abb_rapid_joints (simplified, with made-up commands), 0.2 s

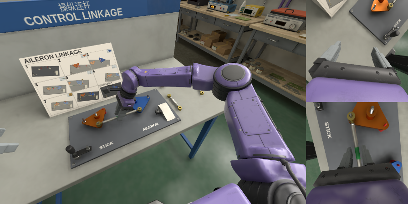R joints 107 26 67 84 110 68 -70, 541 -6 58, -5 45 -89, 99 11 0, 30. L joints 136 88 57 107 -41 -89 173, 492 367 149, 32 -42 -85, -79 -61 0, 94. Torso joints 685. Base. Head -20 46. Camera 126 -28 543, 65 -24 -72, -34 -94 0
T_ROB_R: MoveAbsJ [107.2,25.7,67.1,84.5,109.9,68.1,-69.7], v10, fine, tool0;
T_ROB_R: g_MoveTo 29.5;
T_ROB_L: MoveAbsJ [136.1,88.0,56.7,107.3,-41.3,-89.1,173.1], v10, fine, tool0;
T_ROB_L: g_MoveTo 94.0;
Set_torso [685.4];
Set_base [0.0,0.0,0.0];
Set_head [-20.2,45.8];

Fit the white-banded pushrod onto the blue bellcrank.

T_ROB_R: MoveAbsJ [110.0,27.0,67.5,85.7,110.2,70.0,-68.3], v100, fine, tool0;
T_ROB_L: MoveAbsJ [136.2,88.1,56.7,107.4,-41.3,-89.2,173.1], v10, fine, tool0;
Set_base [-0.1,0.0,0.0];
